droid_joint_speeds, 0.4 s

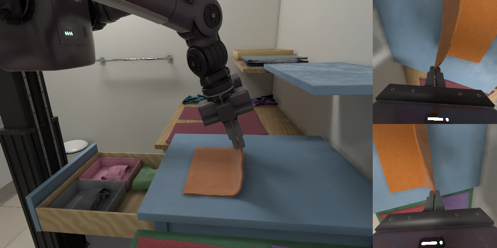R joints 91 39 -106 84 -58 -10 44, 620 -195 289, 35 5 -94, 94 0 35, 3. L joints 102 -3 -129 67 -62 3 74, 621 51 289, 33 21 -92, -94 0 -34, 3. Torso joints 792. Base. Camera 574 -691 510, -14 93 -33, 99 14 -4

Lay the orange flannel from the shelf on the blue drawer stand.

[-0.08, 0.17, -0.04, 0.29, 0.20, -0.27, 0.04, 1.00, -0.10, 0.14, 0.13, 0.29, -0.03, -0.44, 0.16, 0.97, 0.003, 0.000, 0.000, 0.000]
